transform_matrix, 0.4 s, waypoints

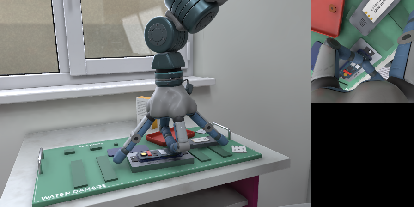R 411 189 18, 0 -4 -100, -99 -15 1, 4, tips 0 -11 128, 123 0 139, 0 12 128, -123 0 139. Camera -116 274 246, 98 -9 -20, -10 -99 -3
matrix: 0.152 -0.988 0.000 0.411 -0.988 -0.151 -0.038 0.189 0.037 0.006 -0.999 0.018; gripper: 0.004; thumb: 0.000 -0.011 0.128; index: 0.123 0.000 0.139; middle: 0.000 0.012 0.128; ring: -0.123 0.000 0.139

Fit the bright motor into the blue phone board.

matrix: 0.152 -0.988 0.000 0.411 -0.988 -0.152 -0.037 0.188 0.037 0.006 -0.999 0.019; gripper: 0.002; thumb: 0.000 -0.010 0.127; middle: 0.000 0.011 0.127
